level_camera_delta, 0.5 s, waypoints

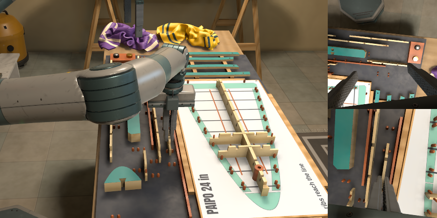R 43 698 887, 1 100 0, 100 0 10, 5. L -89 514 1282, 0 100 0, -34 0 94, 128. Base. Camera 1620, 2 56 83, 100 -4 0

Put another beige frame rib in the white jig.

R503459499500501500495 L500500500
